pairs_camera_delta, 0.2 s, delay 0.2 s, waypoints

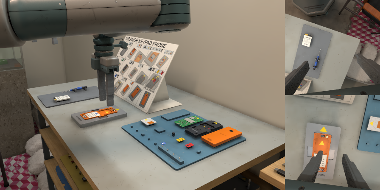R -133 18 922, -1 94 33, 55 28 -79, 52. L -455 -252 1157, 0 94 33, -87 -17 47, 128. Base. Camera 402, 0 -94 -33

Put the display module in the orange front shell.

R: position x=+102 y=+9 z=-27 rotation rx=+0.1 ry=+0.0 rz=-0.1 | L: position x=+0 y=+0 z=+0 | base forward=+0 left=+0 turn_left=+0.0
